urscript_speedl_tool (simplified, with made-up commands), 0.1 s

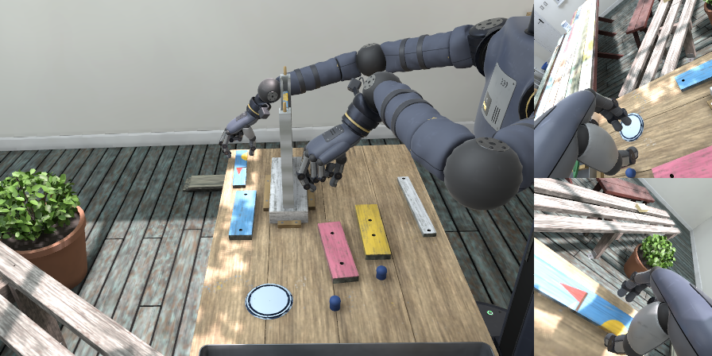R -126 742 1349, 0 100 0, -100 0 0, 55, tips 15 12 125, 24 82 125, 6 82 125, -10 40 66, -21 40 59. L 84 547 849, -3 100 1, 98 2 17, 30, tips 15 -24 124, 24 -69 126, 6 -69 125, -9 -40 66, -21 -39 60. Base. Camera 779, -3 53 85, 100 5 0

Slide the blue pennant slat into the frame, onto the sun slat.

right: speedl(in_tool([0.008, -0.005, 0.062, 0.00, 0.00, 0.00]), a=5)
right: rq_move(124)
right: set_thumb([-0.001, 0.053, 0.000])
right: set_index([0.000, -0.048, -0.005])
right: set_middle([0.000, -0.047, 0.007])
right: set_ring([0.000, 0.000, 0.000])
right: set_little([0.000, 0.000, 0.000])
left: speedl(in_tool([0.000, 0.000, 0.000, 0.00, 0.00, 0.00]), a=5)
left: rq_move(175)
left: set_thumb([0.000, 0.000, 0.000])
left: set_index([0.000, 0.000, 0.000])
left: set_middle([0.000, 0.000, 0.000])
left: set_ring([0.000, 0.000, 0.000])
left: set_little([0.000, 0.000, 0.000])
set_base([0.000, 0.000, 0.00])
